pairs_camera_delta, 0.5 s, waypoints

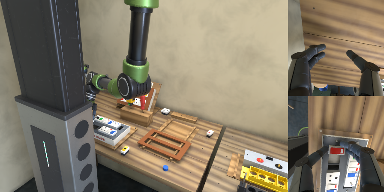R -305 132 1132, -17 78 60, 30 -54 78, 37, tips 0 -29 145, 12 18 144, -12 33 147. L -434 -82 1482, -3 91 41, 91 20 -36, 53, tips 0 36 146, 12 -34 146, -12 -35 147. Base. Camera 676, 3 -91 -41

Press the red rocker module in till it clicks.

R: position x=+13 y=-32 z=+13 rotation rx=-2.0 ry=+5.5 rz=-8.9 grip=+15 thumb thumb_x=+0 thumb_y=-7 thumb_z=+0 index index_x=+0 index_y=+15 index_z=+2 middle middle_x=+0 middle_y=+1 middle_z=+0 | L: position x=+0 y=+0 z=+0 grip=-1 thumb thumb_x=+0 thumb_y=+0 thumb_z=+0 index index_x=+0 index_y=+0 index_z=+0 middle middle_x=+0 middle_y=+0 middle_z=+0 | base forward=+0 left=+0 turn_left=+0.0
